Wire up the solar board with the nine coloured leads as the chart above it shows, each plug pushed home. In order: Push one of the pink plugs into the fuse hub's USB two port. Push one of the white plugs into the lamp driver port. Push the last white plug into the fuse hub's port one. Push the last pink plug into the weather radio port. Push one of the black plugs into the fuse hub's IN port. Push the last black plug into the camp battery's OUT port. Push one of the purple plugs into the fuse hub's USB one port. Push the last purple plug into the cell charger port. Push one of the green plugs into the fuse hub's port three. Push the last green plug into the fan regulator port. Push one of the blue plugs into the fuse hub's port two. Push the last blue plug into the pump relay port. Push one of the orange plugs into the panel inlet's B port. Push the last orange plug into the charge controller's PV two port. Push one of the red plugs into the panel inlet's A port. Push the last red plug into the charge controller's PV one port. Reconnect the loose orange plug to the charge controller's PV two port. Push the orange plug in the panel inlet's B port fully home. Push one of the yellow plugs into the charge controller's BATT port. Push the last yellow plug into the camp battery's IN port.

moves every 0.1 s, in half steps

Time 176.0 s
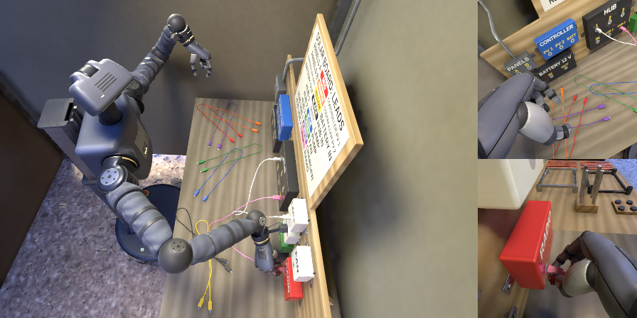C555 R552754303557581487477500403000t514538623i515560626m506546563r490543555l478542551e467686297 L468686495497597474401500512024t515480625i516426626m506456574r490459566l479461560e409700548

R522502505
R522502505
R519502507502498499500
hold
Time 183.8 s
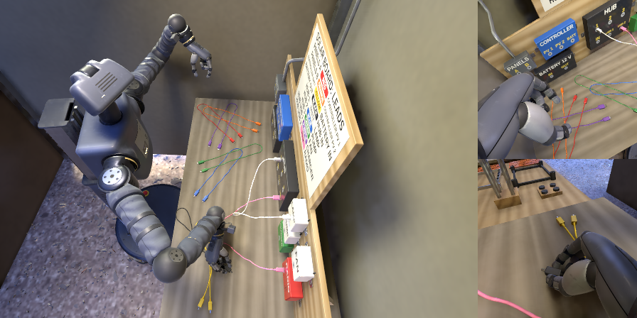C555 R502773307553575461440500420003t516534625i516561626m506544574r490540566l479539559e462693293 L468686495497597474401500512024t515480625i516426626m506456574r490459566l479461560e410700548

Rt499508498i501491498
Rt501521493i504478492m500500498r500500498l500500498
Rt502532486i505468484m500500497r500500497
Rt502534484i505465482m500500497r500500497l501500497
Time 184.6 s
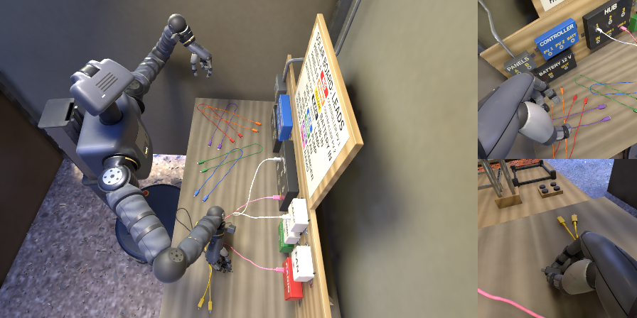C555 R502773307553575461440501420000t516536625i516559626m507544568r490540560l479540555e462693292 L468686495497597474401500511024t515480625i516426626m506456574r490459566l479461560e409700548

R479460519502500503500m500500497r500501497l500500498
R460434538502500503500t503530486i506469484m500500497l500501498
R441420555503500505500t503526489i505473488m500500497r500501497l500501498
R437416568503500505500t504529487i506470486m500500497l500501498e511456510
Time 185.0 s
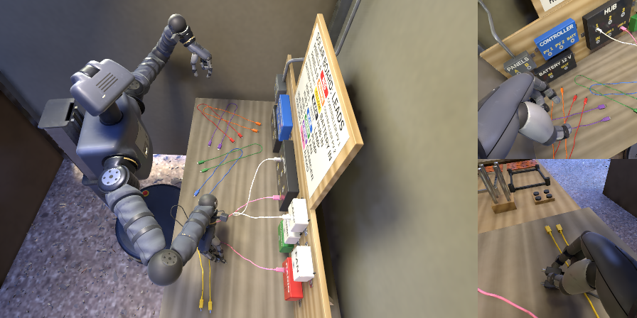C555 R494762315551578463440501420000t515536625i516559626m507544565r490541558l479540553e459690290 L468686495497597474401500511024t515480625i516426626m506456574r490459566l479461560e410700548

R442420576503496505500t504532485i506467483m500501498r500501499e536430536
R450426588502492503500t505533484i507466482r499501499l500501499e555422562
R459434598499488503500t504533484m500501499r499501499e568426587
R470442608499486503500r500501499e572412618
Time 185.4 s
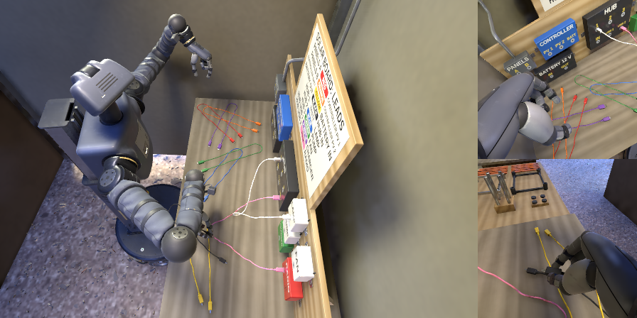C555 R483744336552579468447501415000t515537625i516559626m507545563r490542556l478542551e470675302 L468686495497597474401500511024t515480625i516426626m506456574r490459566l479461560e409700548

R480450616498484501500e565392651
R494456619500482500500e544400655
R506460620500480500500e521416646
R523466619500480500500e511442627
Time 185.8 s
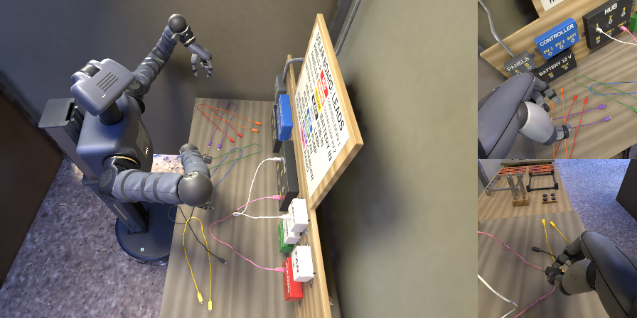C555 R482735361556579475459500409000t515537625i516559626m507545563r490543556l478542551e479655333 L469686495497597474401500511024t515480625i516426626m506456574r490459566l479461560e410700548

R538474616501480502500e500456614
R556484612501482502500e496468600
R570490605500482500500e500488584
R582496597500482500500t504530486i506469484e506510565
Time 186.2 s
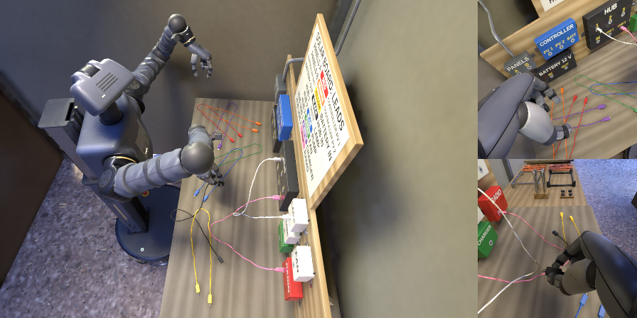C555 R495732385558579482471500404000t515537625i516559626m507545563r490543556l478542551e479649355 L468686495497597474401500511024t515480625i516426626m506456574r490459566l479461560e409700548

R591502589502484499500t505533484i507466482e512522554
R597506583502484499500e516534550
R599508579502484499500e517540548
R599510579501486497500
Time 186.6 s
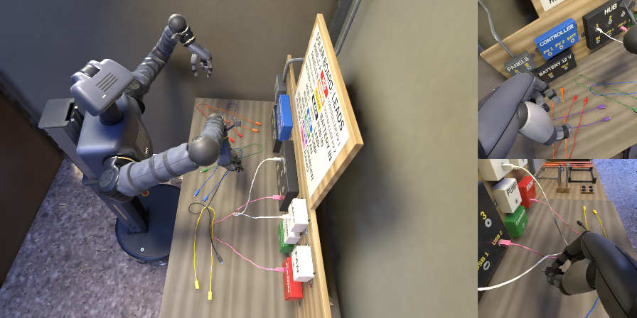C555 R516733403559580489481500402000t515537625i516559626m507545563r490543556l478542551e482656367 L469686495497597474401500511024t515480625i516426626m506456574r490459566l479461560e410700548

R600512576501486497500
R596528559501486497500e521568536
R591544534499490496500e530592514
R581560504500496493500e525584505
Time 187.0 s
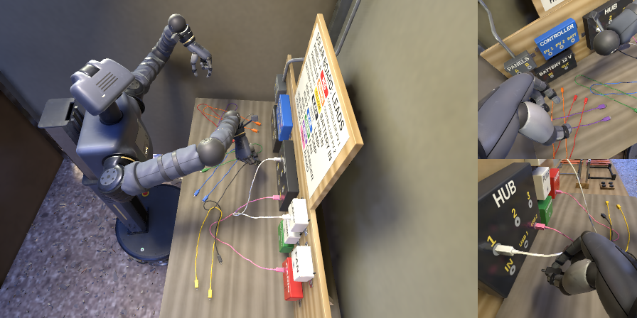C555 R535740414561579493488500401000t515537625i516559626m507545563r490543556l478542551e487670375 L468686495497597474401500511024t515480625i516426626m506456574r490459566l479461560e409700548

R572562486500498493500e516566499
R558548486e513558494
R547528491501498497500
R528512496
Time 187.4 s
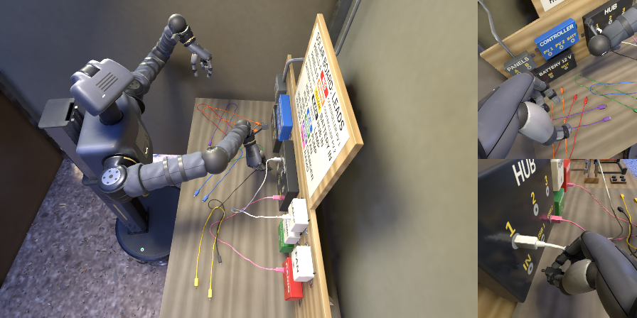C555 R546748412563577493489500401000t515537625i516559626m507545563r490543556l478542551e489682375 L469686495497597474401500511024t515480625i516426626m506456574r490459566l479461560e409700548

R511504498t504530486i506468484
Rt502523491i504476490r499501499
Rt502517494i503482493
Rr500501500
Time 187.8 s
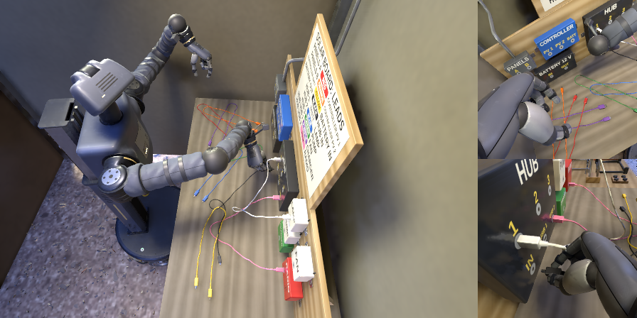C555 R548749412563577494489500401001t515536625i517559626m507545563r490543555l478542551e489682375 L468686495497597474401500511024t515480625i516426626m506456574r490459566l479461560e409700548

Rt502517494i502481493
hold
hold
R507496503499502496500
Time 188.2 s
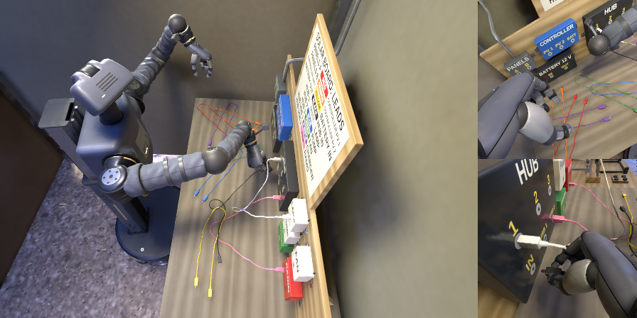C555 R548749412564577493489501401001t514536625i517559627m507545563r490544556l478542551e489682375 L468686495497597474401500511024t515480625i516426626m506456574r490459566l479461560e409700548

R513492506500506488500t502518493i502479492e500516514
R513494506500506488500e500520507
R511498502e501516502
R509498499e502510499
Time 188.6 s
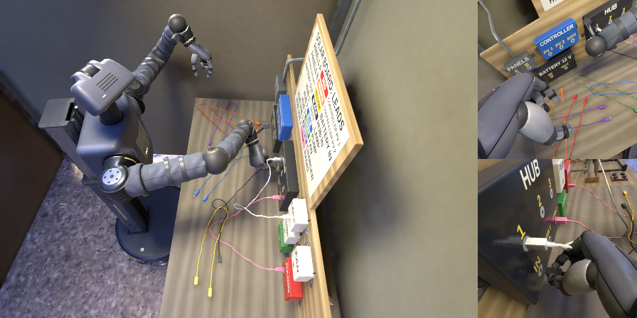C555 R550747412568573491486501401001t514536625i515559626m507545562r490544556l478542551e489685377 L469686495497597474401500511024t515480625i516426626m506456574r490459566l479461560e410700548

R506500498e503516498
R504500499e503516498
R507502500500502500500t503519493e500512500
Re501510504
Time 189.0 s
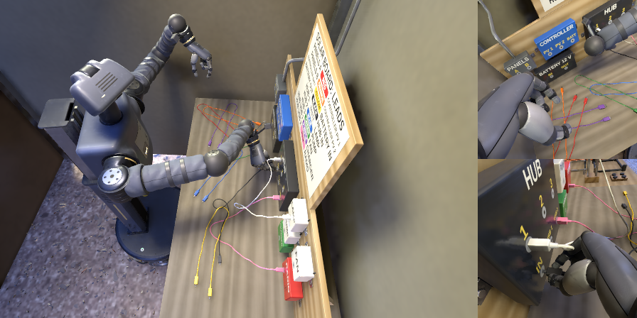C555 R552748412568573490485501401001t513536624i515559626m507545562r490544556l478542551e490688376 L468686495497597474401500511024t515480625i516426626m506456574r490459566l479461560e409700548

R504502502t504523492i505476490
Rt504526490i505472488
Rt505529487i506469485
Rt505533484i507465482
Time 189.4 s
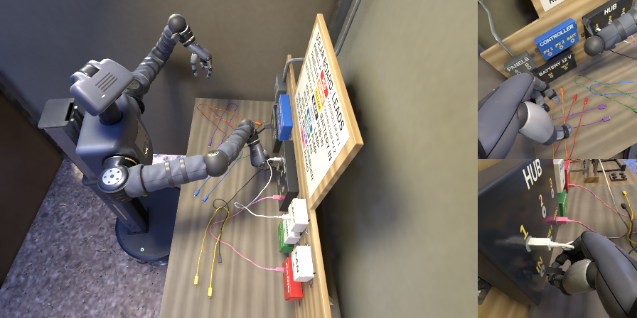C555 R552748412568573490485501401000t513537624i516559626m507545562r490544556l478542551e490689377 L468686495497597474401500511024t515480625i516426626m506456574r490459566l479461560e409700548

R506502501t506535482i507462479
R507502503500502500500e498510501
R507502503e501516504
R507504503e501518502
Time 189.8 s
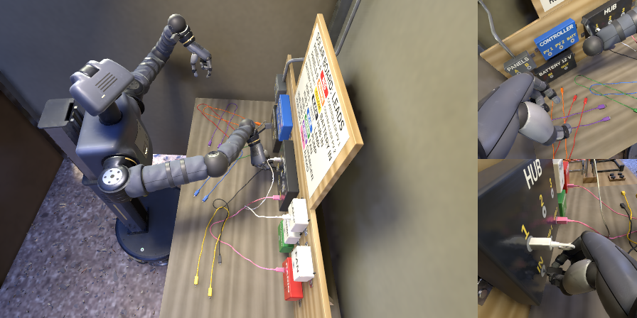C555 R552748412568573489484501401000t513538624i516560627m507545562r490544556l478542551e490690377 L468686495497597474401500511024t515480625i516426626m506456574r490459566l479461560e409700548

R507504503500500500500e501516502
R508504502e501514502
R509504503500502500500e499512506
R510504505e497516507
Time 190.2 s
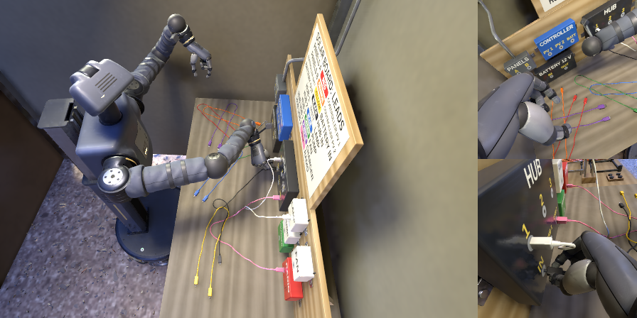C555 R552748413567573488482500402000t512538624i516560627m507545562r490544556l478542551e490693377 L468686495497597474401500511024t515480625i516426626m506456574r490459566l479461560e409700548

R512506507500502500500e497516509
R514506507502504499500e496518517
R516506506502504499500e496520517
R519506507500504500500e494516520
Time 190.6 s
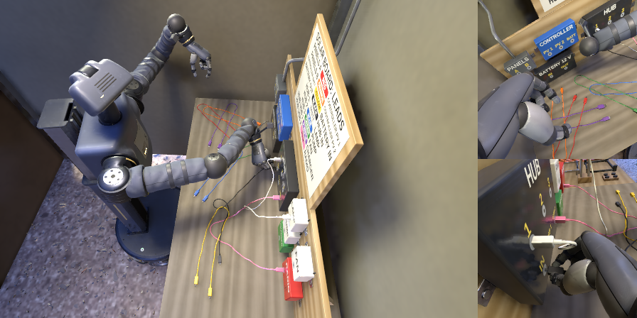C555 R553748413567573486478500402000t511540623i516561627m507545562r490544556l478542551e489697379 L468686495497597474401500511024t515480625i516426626m506456574r490459566l479461560e410700548

R520506509500504500500e493516522
R520506506502504499500e494516516
R520504506502504499500e493516514
R522504505
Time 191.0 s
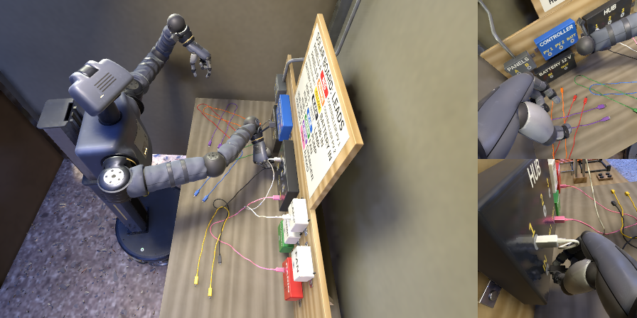C555 R554748414566573483474500403000t510544622i515564627m507545562r490544556l478542551e488700382 L468686495497597474401500511024t515480625i516426626m506456574r490459566l479461560e409700548

R521506503
R521504503
Rt510526486
R515506505500498500500
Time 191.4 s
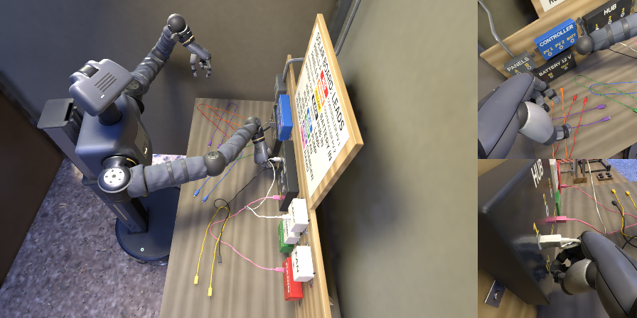C555 R555748414566573482474501404000t509545621i516565627m507545562r490544556l478542551e487700384 L468686495497597474401500511024t515480625i516426626m506456574r490459566l479461560e409700548

R514506503
hold
hold
R511506502
R506504501
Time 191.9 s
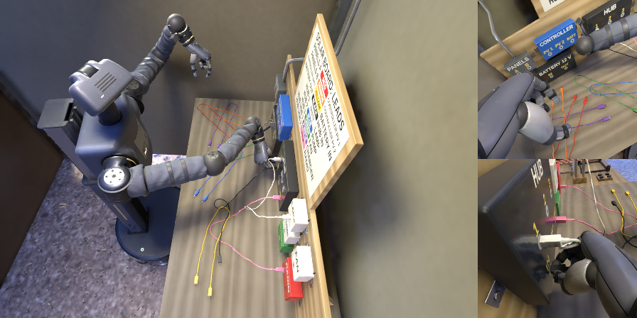C555 R555748414566573482473500404000t509545621i516565627m507545562r490544556l478542551e487700384 L468686495497597474401500511024t515480625i516426626m506456574r490459566l479461560e409700548

R500504500
R497504499
R497502499
hold
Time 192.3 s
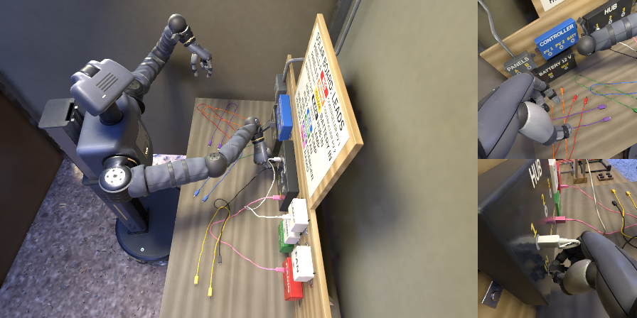C555 R555748413567573483474500403000t511544622i516564627m507545562r490544556l478542551e488700382 L469686495497597474401500511024t515480625i516426626m506456574r490459566l479461560e409700548

Rt508527486i507458479
Rt507521491i505465485
Rt507522490i505463484
Rt507517493i505470488m500499501r500499501l500500501
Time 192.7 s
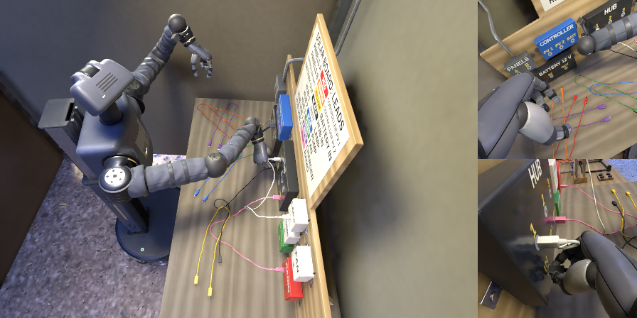C555 R554748413566573483474500403000t511542623i516563627m507545562r490544556l478542551e488700382 L468686495497597474401500511024t515480625i516426626m506456574r490459566l479461560e410700548

Rt505500499i501489495m500498504r500498503l501498503
Rt504483501i500507498m500497508r500496506l501497505
Rt504480501i500512498m500499506r500498505l500499504
Rt503481501i500513499m500500504r500499504l500500503
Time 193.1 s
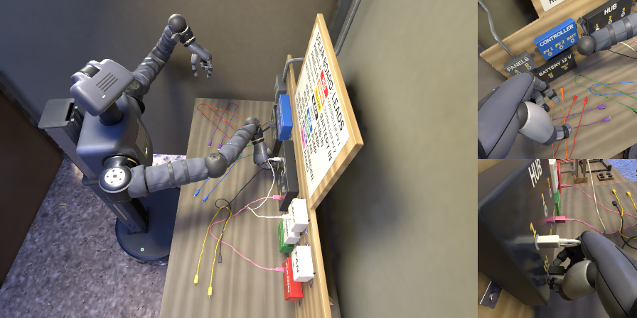C555 R554748413566573483475500403011t513529623i515568625m507542569r490540561l478539555e488700382 L469686495497597474401500511024t515480625i516426626m506456574r490459566l479461560e410700548

Rt503486501i500508500m500500502
R502500499t504490501i500502501m499501504r500500502l501500502
Rt504492501r500500502
Rt505493501i500498500r500500502l500500502
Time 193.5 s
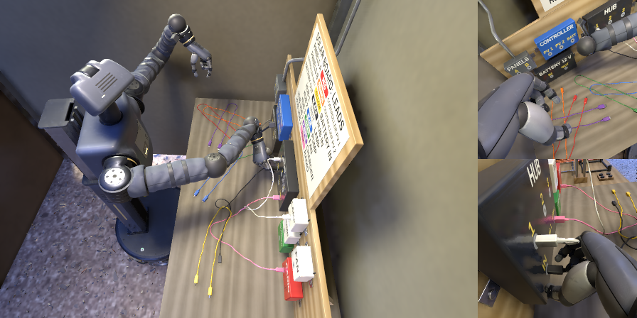C555 R554748414566573483475500403025t513520624i515575626m506543573r490540564l479539558e488700381 L468686495497597474401500511024t515480625i516426626m506456574r490459566l479461560e409700548

Rm500500501r500500502
R494484502t506494501
R481460503
R459434510501500502500e506440484 Le498500501
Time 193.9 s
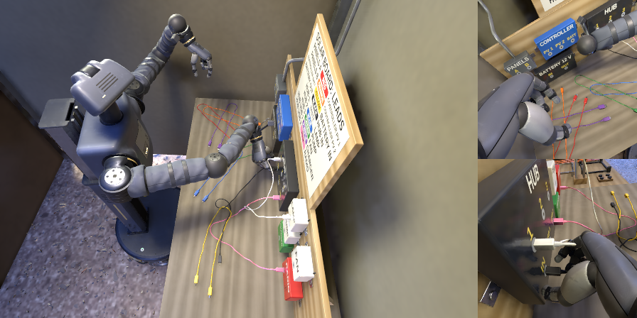C555 R552744414566573483475500403029t518514625i515574625m506543574r490540566l478539559e489697380 L469686495497597474401500511024t515480625i516426626m506456574r490459566l479461560e409700548

R437414517502496506500t499503500e501398490
R426400508501484509500t497505500e495372467
R427394483502468511500t497505499i499500500e487354432
R434394454500454512500e470344403
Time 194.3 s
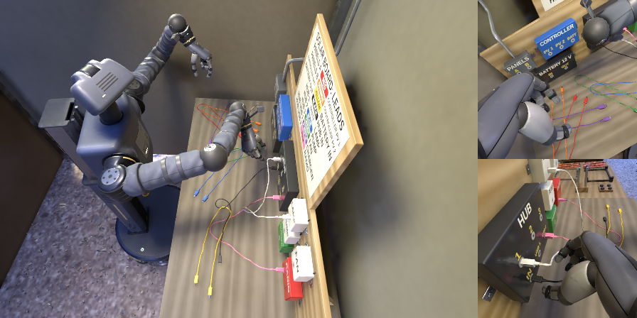C555 R538725416564576493488501401026t516518625i515574625m506543574r490540566l478539559e488672372 L468686495497596474401500511024t515480625i516426626m506456574r490459566l479461560e409700548

R437394433500444514500t499502500e454356375
R441400424498438516500e438376357
R443406423496434517500e430412345
R445416426494434516500
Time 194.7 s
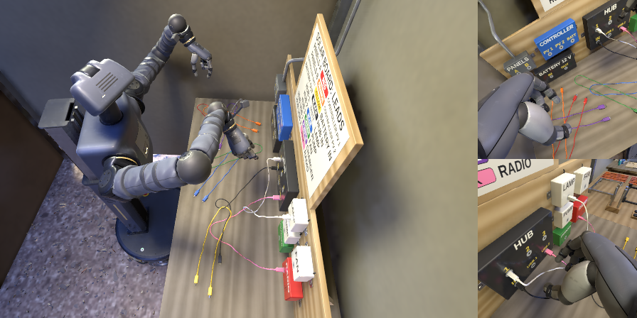C555 R525704402554582519532501405024t515520625i515574625m506543574r490540566l478539559e476646342 L468686495497597474401500512024t515480625i516426626m506456574r490459566l479461560e409700548

R446424428493434514500
R450436427493434512500
R454444430492434510500
R455454431489434509500
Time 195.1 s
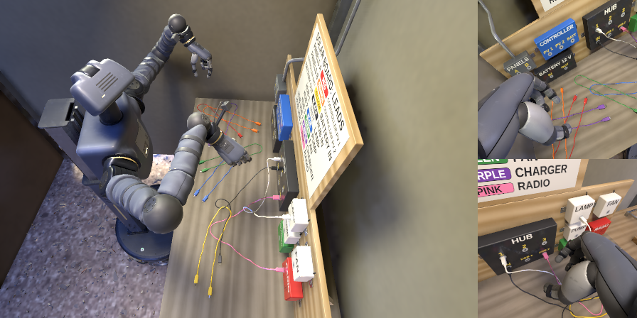C555 R513690387533587536573501431024t515520625i515574625m506543574r490540566l478539559e461649309 L469686495497597474401500511024t515480625i516426626m506456574r490459566l479461560e409700548

R454462432487434509500
R456474433487432506500
R459482434486432504500
R459490434485434503500
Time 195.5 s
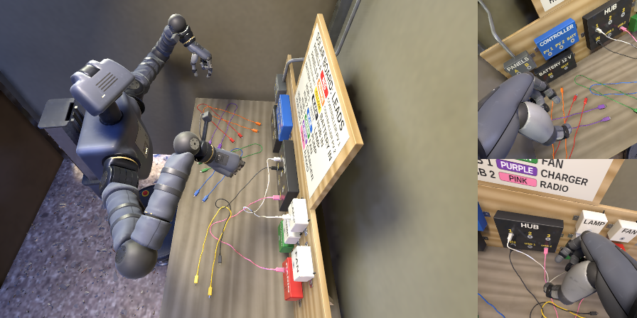C555 R503683373510592538597500474024t515520625i515574625m506543574r490540566l478539559e446664288 L468686495497597474401500511024t515480625i516426626m506456574r490459566l479461560e409700548

R460498435487434502500
R461506440486434500500
R463512443487436499500
R470516450489446498500
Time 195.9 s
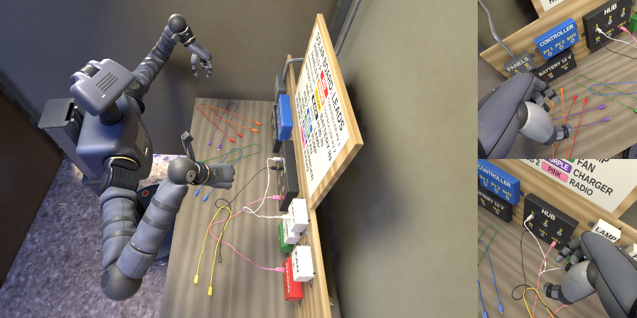C555 R494684359493595530598500522024t515520625i515574625m506543574r490540566l478539559e436678279 L468686495497597474401500511024t515480625i516426626m506456574r490459566l479461560e409700548

R478514462492460498500
R486508478494476499500
R496502493497490499500
R500500500
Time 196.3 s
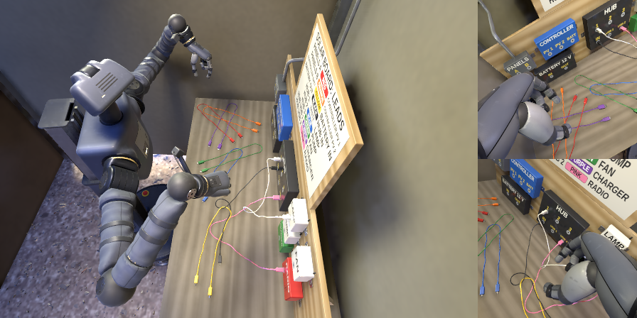C555 R490686354489596524591500541024t515520625i515574625m506543574r490540566l478539559e432683278 L468686495497597474401500511024t515480625i516426626m506456574r490459566l479461560e409700548

hold
hold
B500500495
B500500482
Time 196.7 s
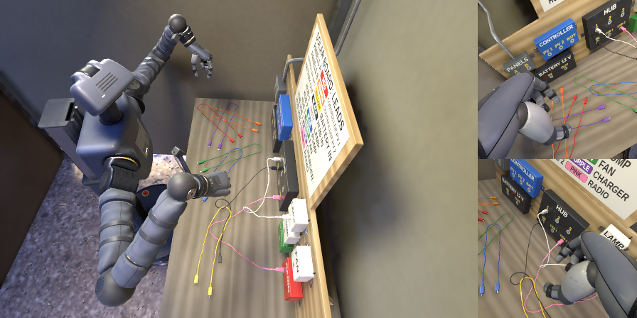C555 R490686353489596524592500540024t515520625i515574625m506543574r490540566l478539559e432683277 L469686494497597474401500512024t515480625i516426626m506456574r490459566l479461560e410700548

R499500498 B500500465
L502500496 B500500449
B500500438
R498500497 B500500433
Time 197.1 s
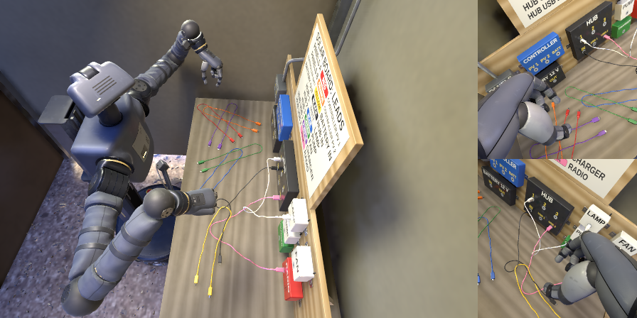C555 R482686339493596525596500528024t515520625i515574625m506543574r490540566l478539559e413683272 L480686482493597475403500525024t515480625i516426626m506456574r490459566l479461560e429700543

B500500433
B500500439
B500500450
B500500465
